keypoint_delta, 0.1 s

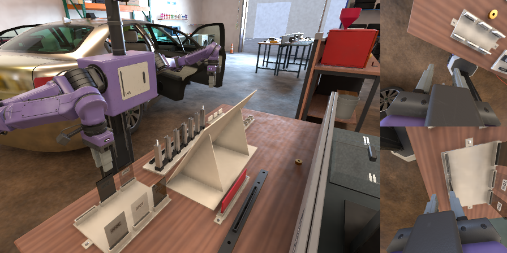R -279 407 539, 0 100 1, 83 0 -56, 30. L 139 355 1302, 0 100 0, -33 0 -94, 46. Base. Camera 537, 0 45 89, 100 1 0

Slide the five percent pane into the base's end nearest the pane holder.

R502501491 L500500500 B500500500
